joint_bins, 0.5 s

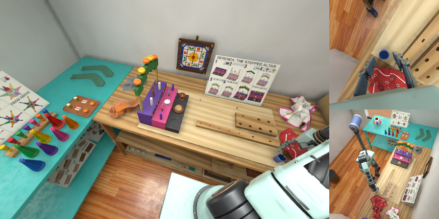R joints 46 45 -1 96 0 39 -4, 390 -379 94, -1 0 -100, 67 74 -1, 62. Torso joints 442. Base. Camera -9 158 751, 59 19 -79, 30 -95 0

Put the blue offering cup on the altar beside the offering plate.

128 143 128 126 129 115 128 107 128 128 128 128
